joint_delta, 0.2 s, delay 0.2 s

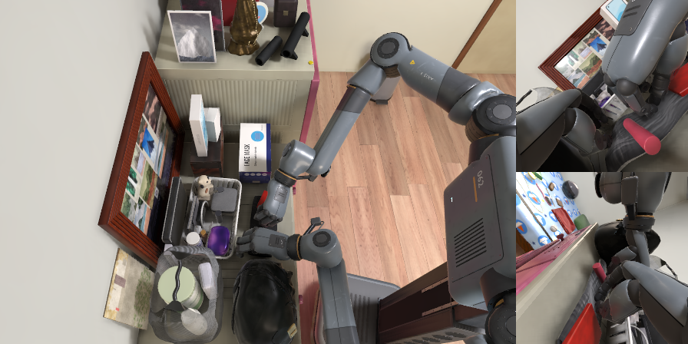R joints 73 60 -105 108 46 2 -9, 557 -27 1124, 49 23 -84, -15 97 18, 0, tips 16 39 122, 24 51 123, 6 44 67, -13 41 60. L joints 46 46 -83 111 -17 -77 96, 569 66 1141, 48 12 -87, -88 5 -48, 20, tips 17 -29 124, 25 -65 124, 6 -65 124, -14 -66 121. Torso joints 925. Camera 494 361 2058, 10 -50 -86, -97 -22 2

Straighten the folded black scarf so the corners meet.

R501496496494501502500500t500497501i500503502m500500504r500499504 L498499500495498504502501t500500499i500500501m500500500r500500500
